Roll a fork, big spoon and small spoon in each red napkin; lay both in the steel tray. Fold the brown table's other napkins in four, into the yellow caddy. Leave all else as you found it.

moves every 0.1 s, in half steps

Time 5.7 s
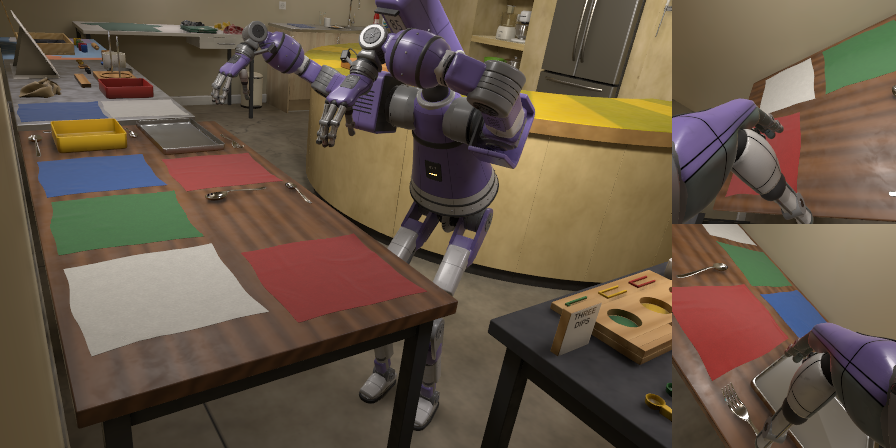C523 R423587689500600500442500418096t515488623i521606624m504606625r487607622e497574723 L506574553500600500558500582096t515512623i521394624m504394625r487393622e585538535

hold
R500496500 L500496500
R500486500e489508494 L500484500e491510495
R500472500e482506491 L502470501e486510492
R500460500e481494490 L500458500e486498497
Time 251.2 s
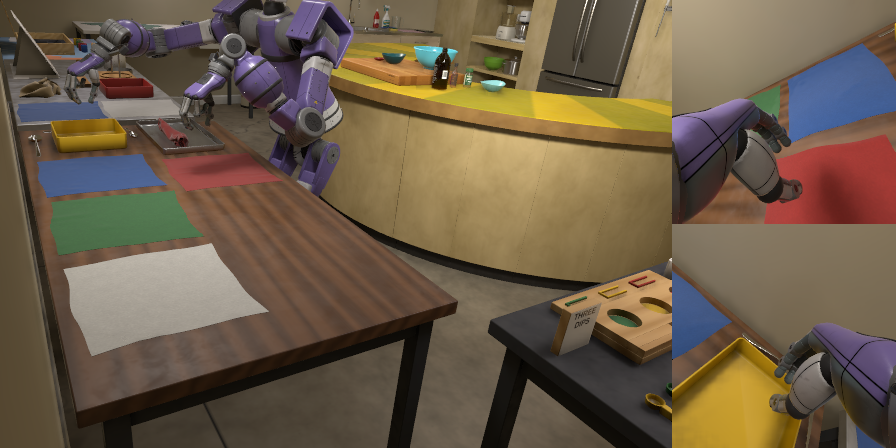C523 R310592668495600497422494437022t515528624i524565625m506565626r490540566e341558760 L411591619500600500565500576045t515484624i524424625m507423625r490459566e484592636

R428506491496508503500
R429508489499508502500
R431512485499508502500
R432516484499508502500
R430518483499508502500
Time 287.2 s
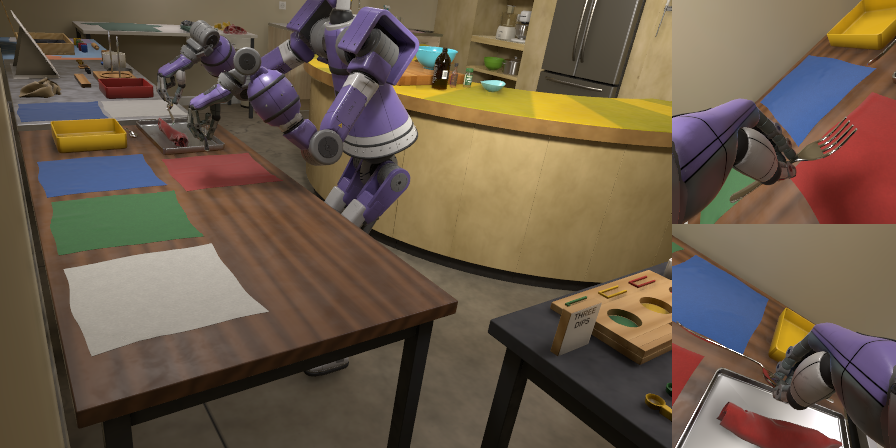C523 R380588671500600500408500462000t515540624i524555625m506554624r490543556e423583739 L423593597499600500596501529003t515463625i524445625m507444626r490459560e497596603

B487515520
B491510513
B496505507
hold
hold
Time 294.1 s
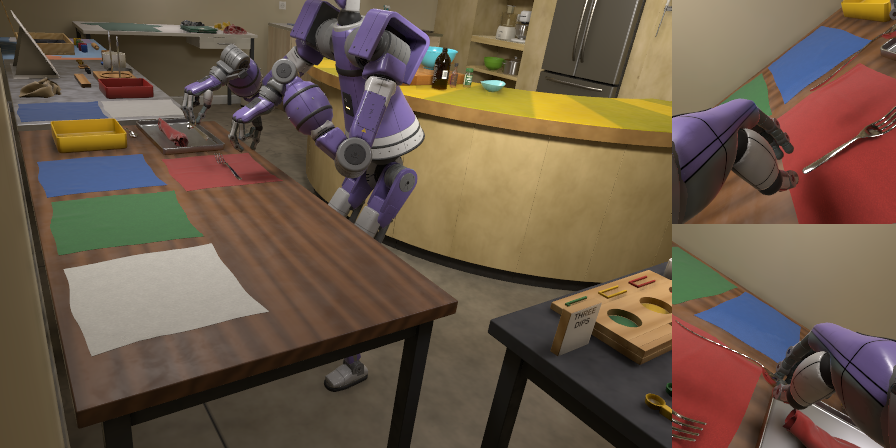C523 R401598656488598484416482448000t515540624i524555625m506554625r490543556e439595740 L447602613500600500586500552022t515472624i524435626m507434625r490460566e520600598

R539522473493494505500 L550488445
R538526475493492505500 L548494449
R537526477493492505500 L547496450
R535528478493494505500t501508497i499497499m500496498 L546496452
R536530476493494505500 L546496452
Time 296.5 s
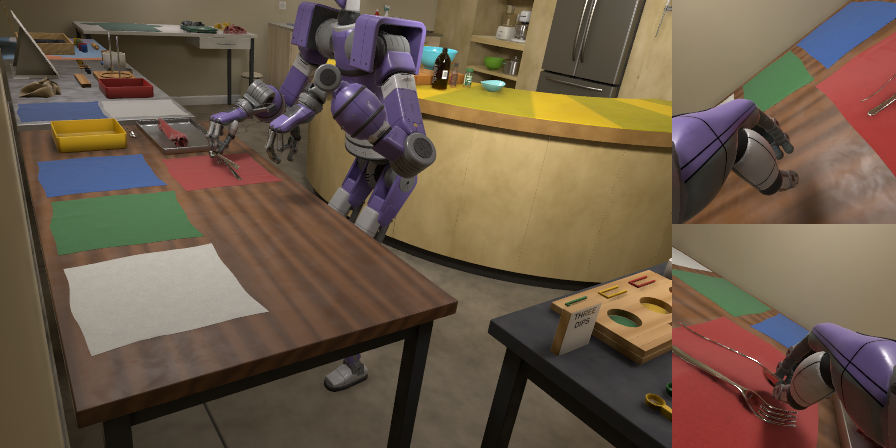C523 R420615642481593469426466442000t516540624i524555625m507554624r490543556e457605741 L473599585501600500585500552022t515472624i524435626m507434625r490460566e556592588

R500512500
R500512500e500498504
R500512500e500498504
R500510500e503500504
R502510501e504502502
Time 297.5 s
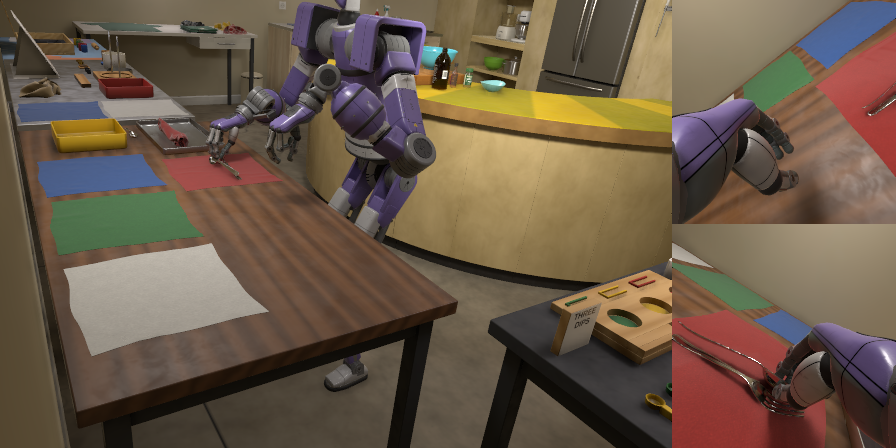C523 R420620642481593469426466442000t516540624i524555625m507554624r490543556e458605743 L473599585501600500585500552022t515472624i524435626m507434625r490460566e556592588

Rt500506498i499497500
Rt500503499i500499499m500499499
Rt500499500i500500499m500501500
Rt500499500i500501499
Rt500498500i500502500m500502500
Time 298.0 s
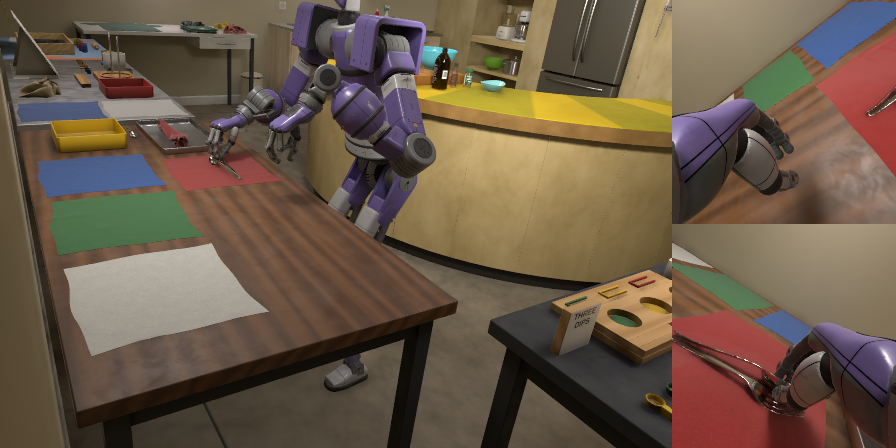C523 R420620642481593469426466442002t515539624i524556625m507555625r490543556e458605743 L473599585501600500585500552022t515472624i524435626m507434625r490460566e556592588

Rt500498500i500503500m500503500
Rt500496500i500505500m500505500
Rt500490500i500510500m500510500r500498505
Rt500490501i500509501m500510501r500497506
Rr500498508
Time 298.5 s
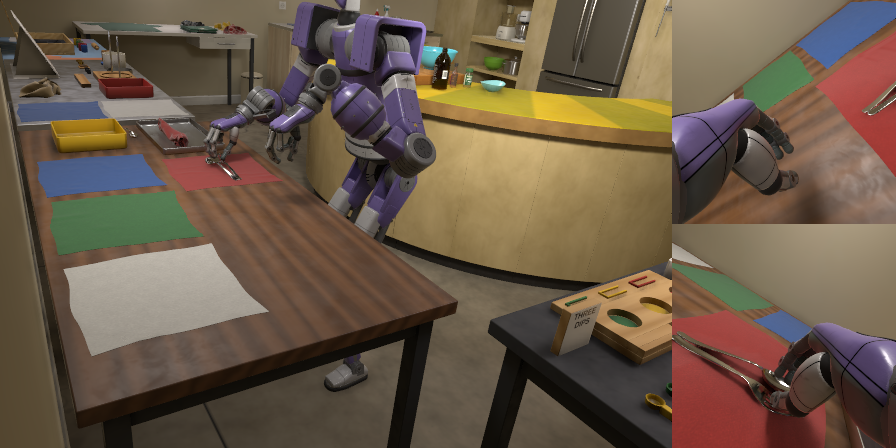C523 R420620642481593469426466442021t515529624i524566625m507565625r490541560e458605743 L473599585501600500585500552022t515472624i524435626m507434625r490460566e556592588

Rt500496500
Rm499501500r500500504
Rt500498500
hold
hold
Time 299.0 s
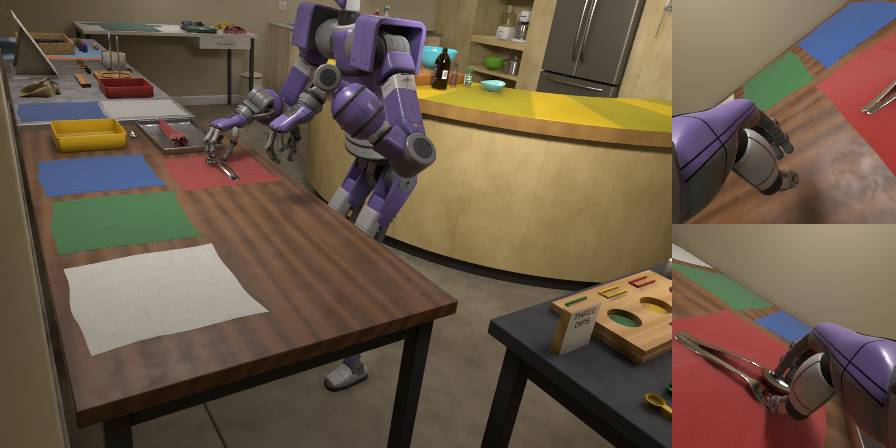C523 R420619642481593469426466442027t515526624i524568626m506568625r490540566e458605743 L473599585501600500585500552022t515472624i524435626m507434625r490460566e556592588

Rt500498500
hold
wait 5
R500478500502502501500
R499454502504502502500
R493448505504502500500
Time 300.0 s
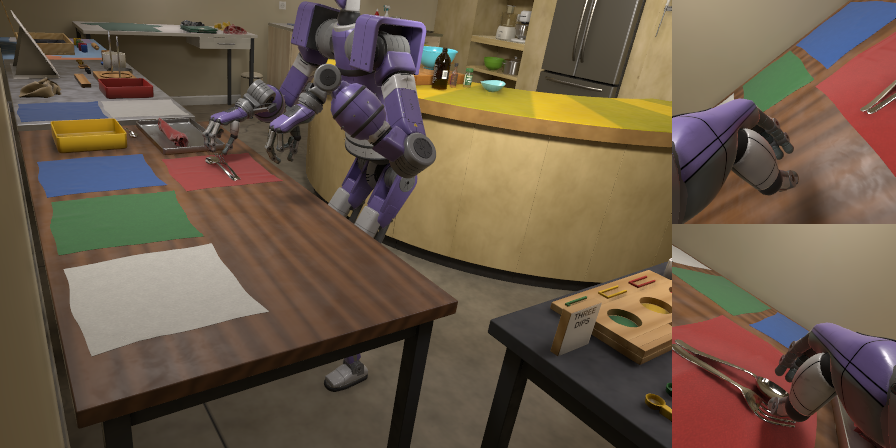C523 R420613642480594471426466442029t515524624i524568626m506568625r490540566e456605741 L473599585501600500585500552022t515472624i524435626m507434625r490460566e556592588

R484456512506502497500t500501500
R469462520506504497500
R454468527506504497500e458474507
R437472537507504495500
R425474542507504495500
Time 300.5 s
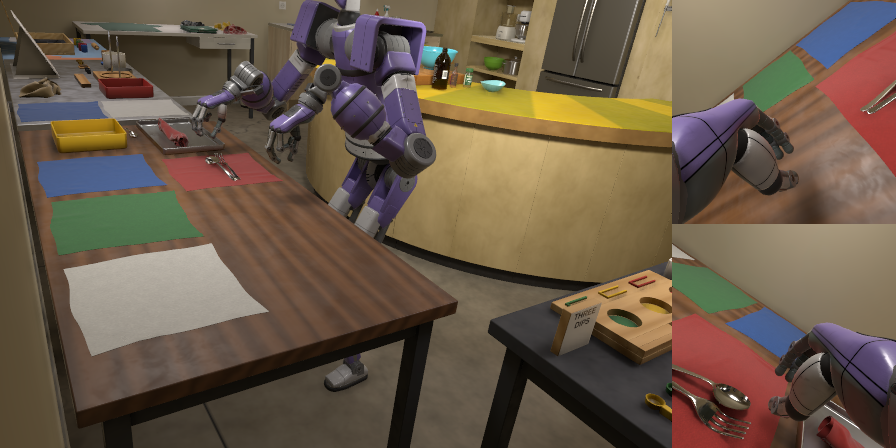C523 R408604650483596477423473442028t515525624i524568626m506568625r490540566e446600741 L473599585501600500585500552022t515472624i524435626m507434625r490460566e556592588

R419478545506504497500
R414482549506504497500
R414486549505504496500
R413490548505506496500
R417494549506504497500
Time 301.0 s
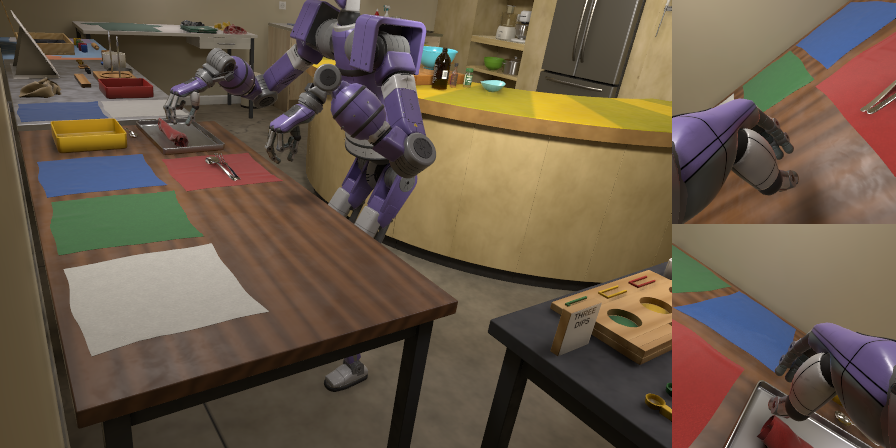C523 R385601663486598483419479444028t515525624i524568626m506568625r490540566e438590748 L473599585500600500585500552022t515472624i524435626m507434625r490460566e556592588

R423496547506504497500
R424498548505504498500
R426500549505504498500
R422502551505504498500
R422504551504504497500
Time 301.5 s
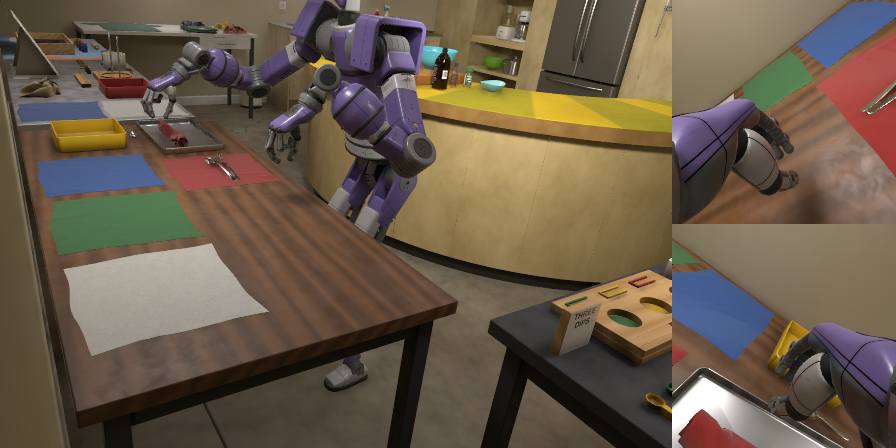C523 R364601676489599489417485446028t515525624i524568626m506568625r490540566e433583751 L473599585500600500585500552022t515472624i524435626m507434625r490460566e556592588

R425504551504504497500
R426506549505502498500
R430508546505502498500
R440510540505504498500
R448514533505504498500
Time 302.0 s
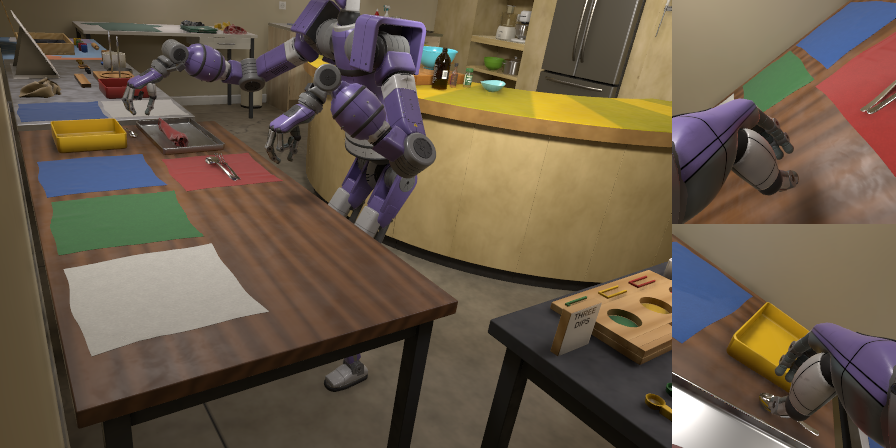C523 R346603689491599494415489448028t515525624i524568626m506568625r490540566e428577749 L473599585500600500585500552022t515472624i524435626m507434625r490460566e556592588

R456520526505504498500
R474526515503502499500
R486530509
R494522503
hold
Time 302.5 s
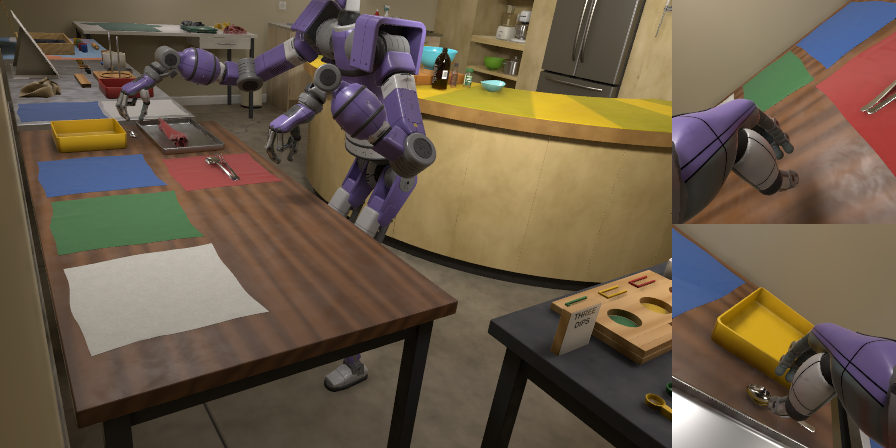C523 R340609692492600495415491448028t515525624i524568626m506568625r490540566e426577746 L473599585501600500585500552022t515472624i524435626m507434625r490460566e556592588

hold
hold
R500502500t500504500i500495500m500495500
R501506498
R501510498t500504500i500495500m500495500
R501512498t500501500i500498500m500499500
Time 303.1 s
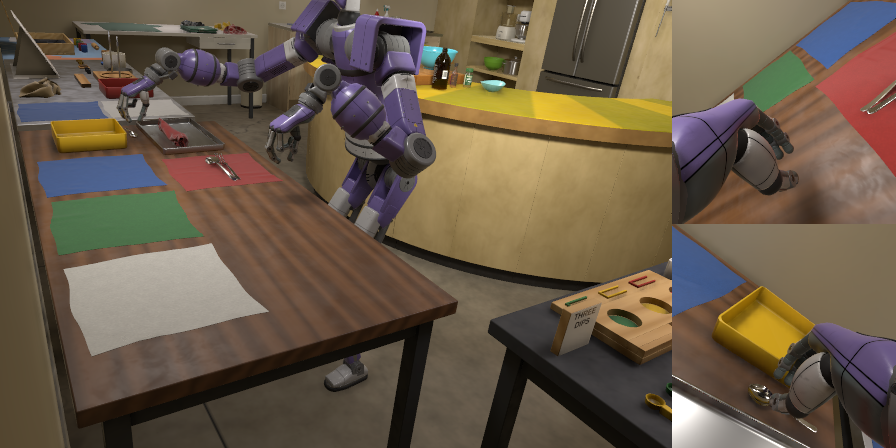C523 R341610692492600495415491448018t515529624i524563626m506563625r490540566e426577746 L473599585501600500585500552022t515472624i524435626m507434625r490460566e556592588

R502512496t500506499i500497499m500497499r500500498
R502512496t500499500i500499500m500499500r500500501
R501512498t500503499i500498499m500498499r500500499
R500512500t500499500i500501500m500501500r500500501
R500512500
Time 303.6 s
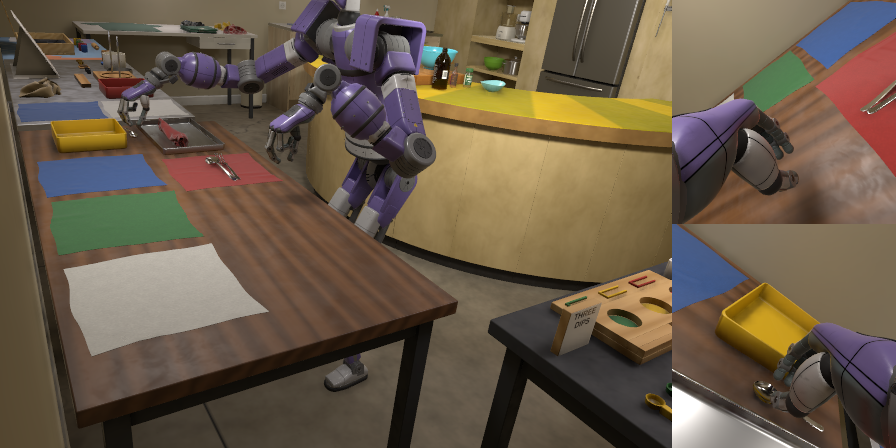C523 R341613691492600495415491448015t515532624i524561625m506562625r490540565e427578746 L473599585501600500585500552022t515472624i524435626m507434625r490460566e556592588

R501512498t500499501m500501501
R501510498
R500510500
R498510499
R498512499
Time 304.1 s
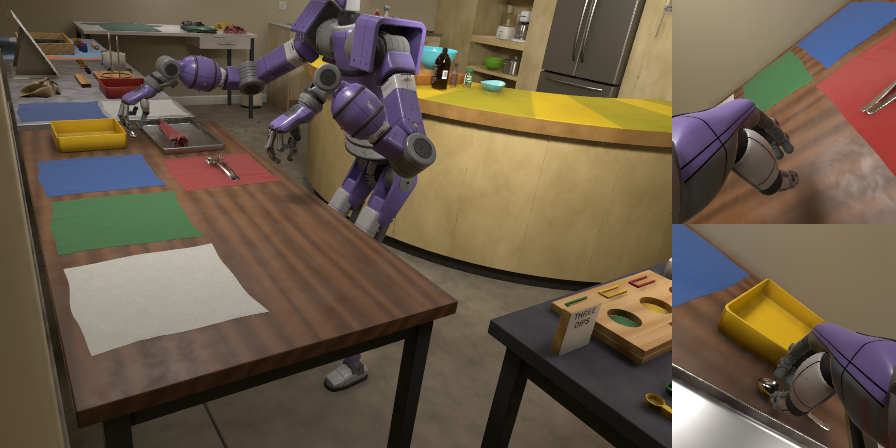C523 R341616691492600495415491448016t515531625i524562625m506562625r490540566e427579745 L473599585501600500585500552022t515472624i524435626m507434625r490460566e556592588

R500512500
R502512501
R500512500
R500512500
R500512500
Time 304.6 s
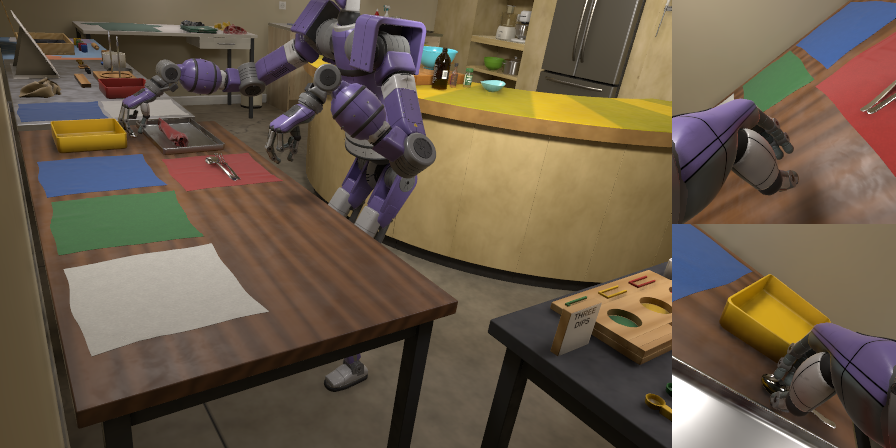C523 R341620691492600495415491448016t515531625i524562625m506562625r490540566e428580745 L473599585501600500585500552022t515472624i524435626m507434625r490460566e556592588

R500508500
hold
hold
hold
hold
R500502500
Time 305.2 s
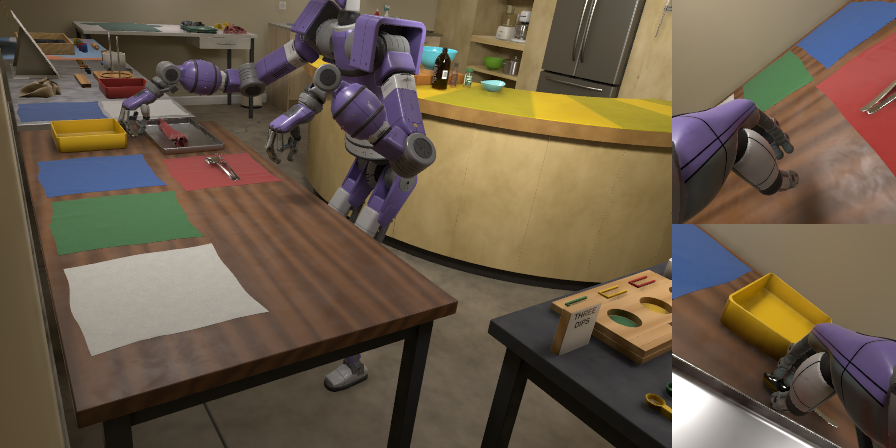C523 R341620691492600495415491448016t515531625i524562625m506562625r490540566e428581745 L473599585501600500585500552022t515472624i524435626m507434625r490460566e556592588

hold
R500504500
hold
R498504499
hold
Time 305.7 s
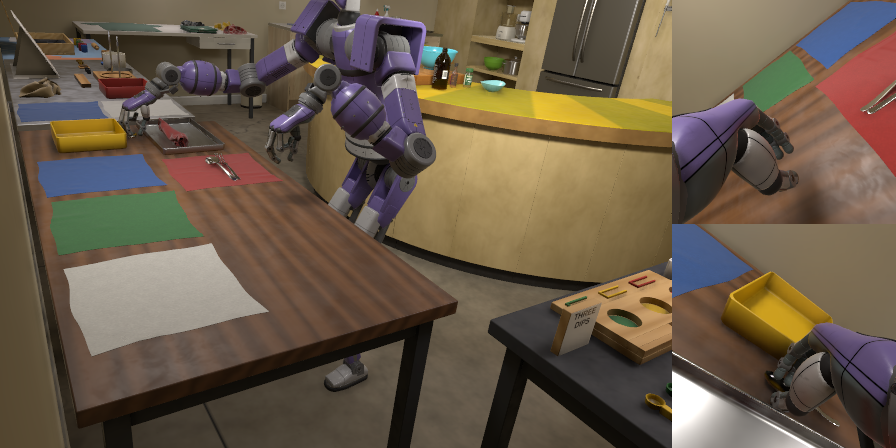C523 R341621691492600495415491448016t515531625i524562625m506562625r490540566e428581744 L474599585501600500585500552022t515472624i524435626m507434625r490460566e556592588

R500502500
R500502500
Rm501501500
hold
hold
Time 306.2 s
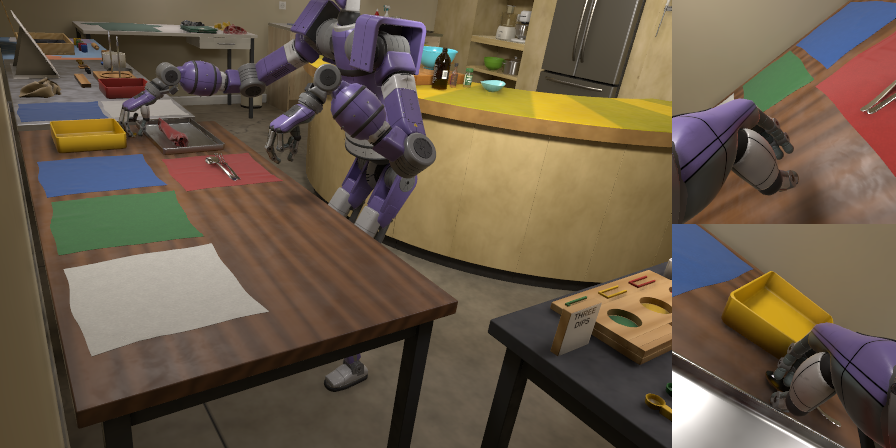C523 R341621691492600495415491448016t515531625i524562625m507562625r490540566e428581744 L473599585501600500585500552022t515472624i524435626m507434625r490460566e556592588

hold
Rm500501500
R502504501
R502506501
R502506501501500498500m499501500
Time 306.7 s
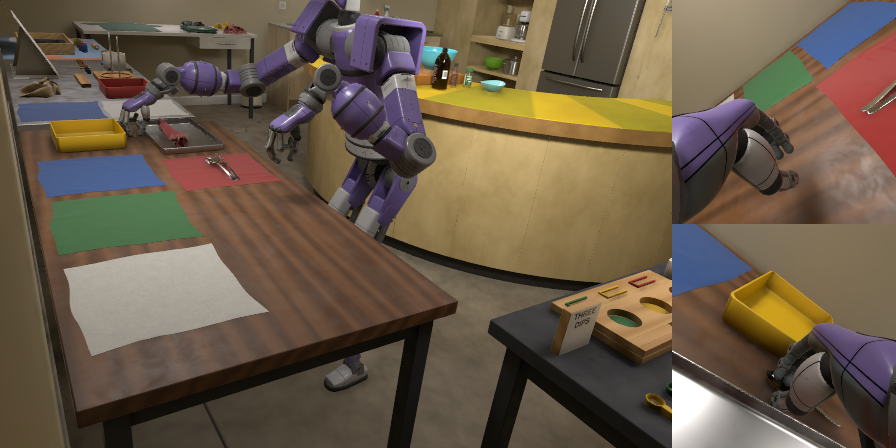C523 R341622691492600495415491448015t515532624i524562625m507563625r490540566e428581744 L474599585500600500585500552022t515472624i524435626m507434625r490460566e556592588

Rm499500500
Rt500499500
R502504501
Rt500499500
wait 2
Rt500502500i500498500m500501500
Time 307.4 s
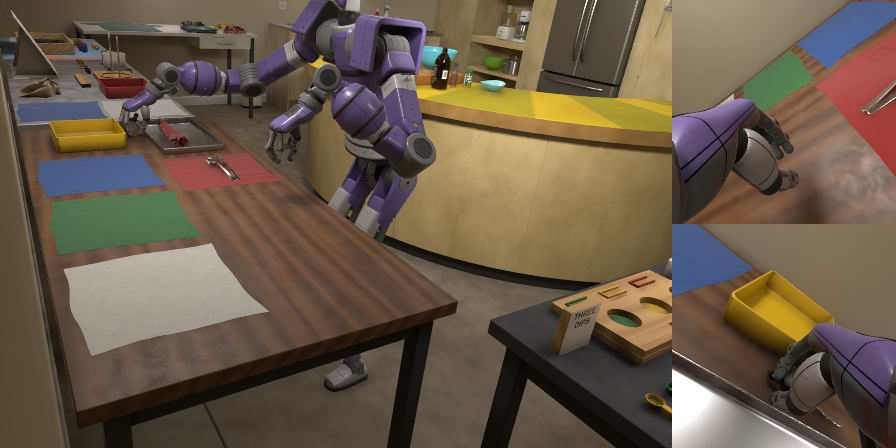C523 R341622691492600496415491448015t515532624i524562625m506563625r490540566e428581744 L474599585501600500585500552022t515472624i524435626m507434625r490460566e556592588

Rt500504500i500496500
hold
R499502502t500504500i500496500
Rt500504500i500495500
Rt500499500i500495500
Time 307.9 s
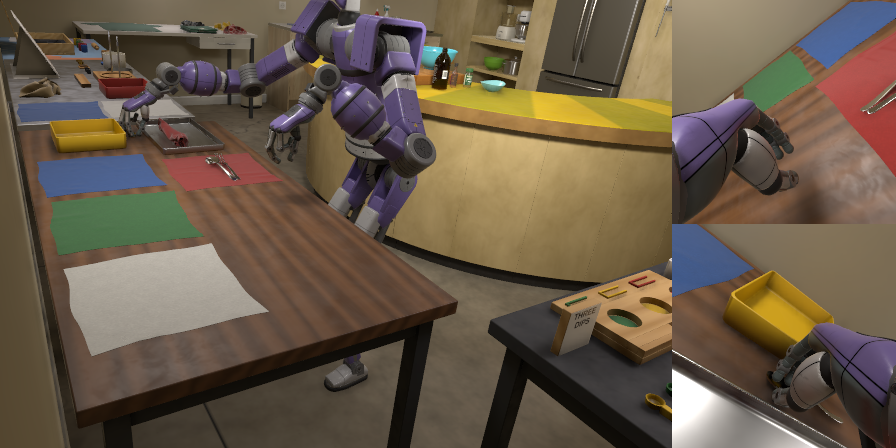C523 R341622691492600495415491448010t515536625i524558626m506563625r490540566e428581744 L474599585500600500585500552022t515472624i524435626m507434625r490460566e556592588

Ri500494500
Rt500501499
Rt501507499i499497499m500499500r500500499
R502502501t501509498i498497498m500498500r500500497
hold
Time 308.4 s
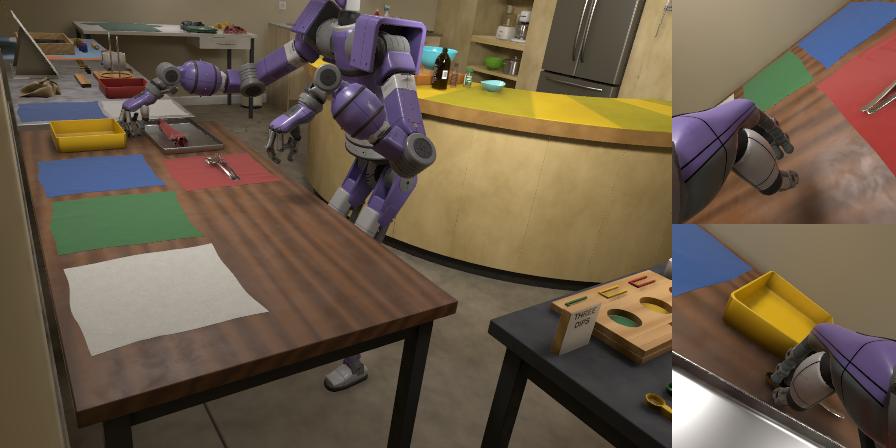C523 R341621691492600495415491448006t515537624i524554626m506563625r490540565e428581744 L474599585500600500585500552022t515472624i524435626m507434625r490460566e556592588

Rt501507498i499497498r500500497
Rm500498499r500500497
hold
Rr500500497
hold
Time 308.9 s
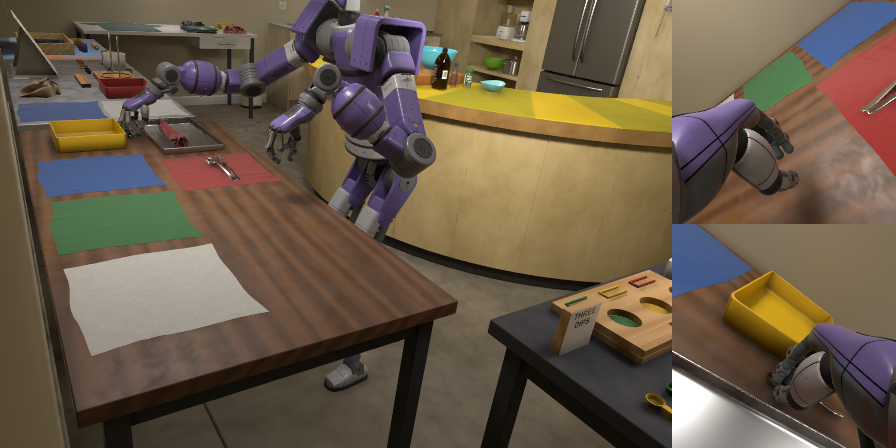C523 R341621691492600495415491448004t515539624i523554625m506562624r490540560e428581744 L474599585500600500585500552022t515472624i524435626m507434625r490460566e556592588

R500502500
Rr500501499
hold
hold
Rr500501499
hold
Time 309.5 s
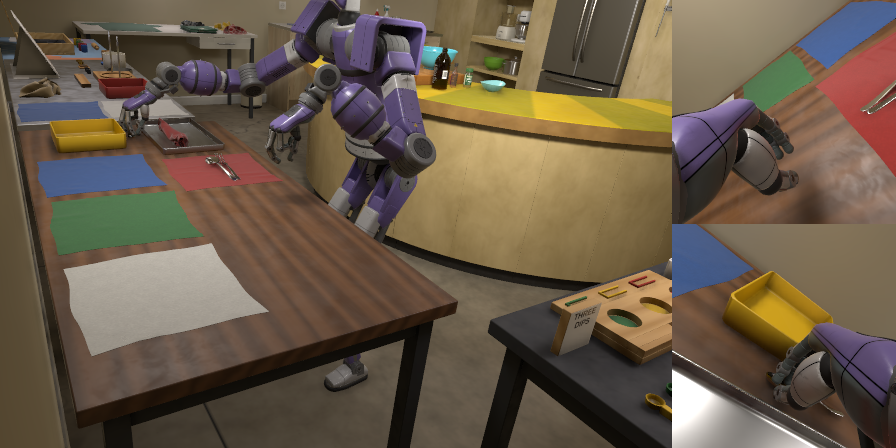C523 R341621691492600496415491448004t515539624i523554625m506562624r490542558e428581744 L474599585500600500585500552022t515472624i524435626m507434625r490460566e556592588

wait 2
R500502500
R500500500
R500498500
Rt501504499
R500496500t500502499i500497499m500500501r500500501
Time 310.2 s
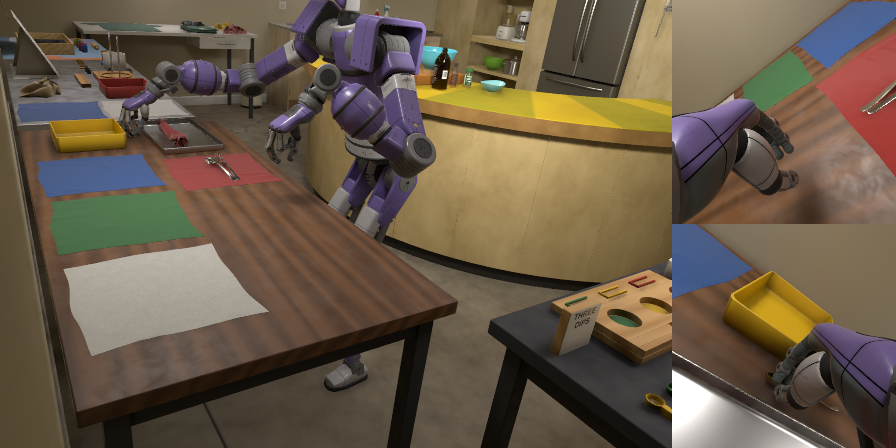C523 R341621691493600496415492448003t515540624i523554625m506561624r490542557e428581744 L473599585501600500585500552022t515472624i524435626m507434625r490460566e556592588

R500496500
R500496500
R500494500t501502500r500500501
R500494500i499498500m500499499
R498492499t501501500i499499500m500500499
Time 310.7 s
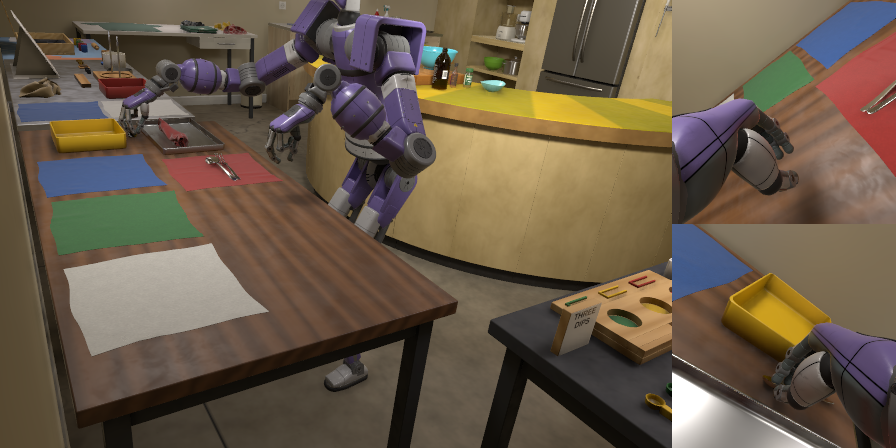C523 R341619691493600496415492448002t515540624i524554625m506561625r490542559e428581745 L473599585500600500585500552022t515472624i524435626m507434625r490460566e556592588

R500492500t501502500i499498500r500499501
R500490500
R500490500
Rm500499500
Ri500497499
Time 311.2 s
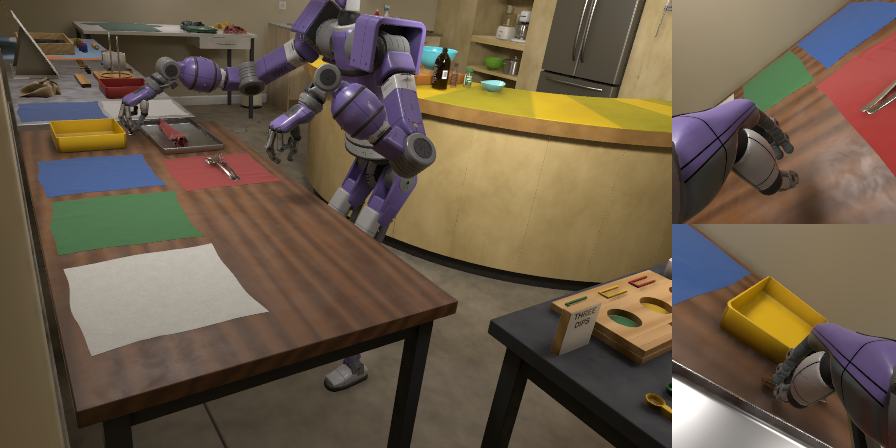C523 R341617691493600496415491448002t515540624i523553626m506562624r490541560e428580745 L473599585501600500585500552022t515472624i524435626m507434625r490460566e556592588

hold
Rt501503499m500499500
Rr500500501
hold
R500498500m500499500
R500496500t501504499i499497499m500498500r500500499
